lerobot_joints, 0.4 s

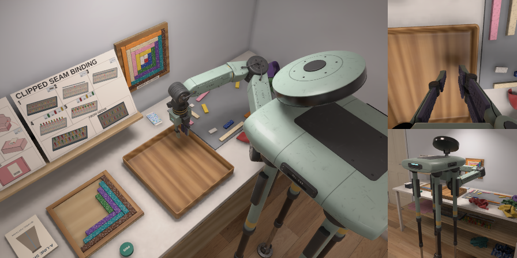R joints 41 107 -80 124 -71 91 82, 577 145 111, 1 -5 -100, 4 -100 5, 27. Torso joints 603. Base. Camera -213 710 1203, 52 -42 -74, -61 -79 2
{"j1.pos": 41.1, "j2.pos": 107.3, "j3.pos": -79.8, "j4.pos": 124.0, "j5.pos": -70.6, "j6.pos": 91.1, "j7.pos": 82.2, "grip.pos": 22, "t1.pos": 602.6, "forward.pos": 0.0, "left.pos": 0.0, "turn_left.pos": 0.0}

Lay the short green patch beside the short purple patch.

{"j1.pos": 57.0, "j2.pos": 106.0, "j3.pos": -78.2, "j4.pos": 126.9, "j5.pos": -71.9, "j6.pos": 93.8, "j7.pos": 70.2, "grip.pos": 22, "t1.pos": 602.5, "forward.pos": -0.2, "left.pos": 0.0, "turn_left.pos": 0.0}
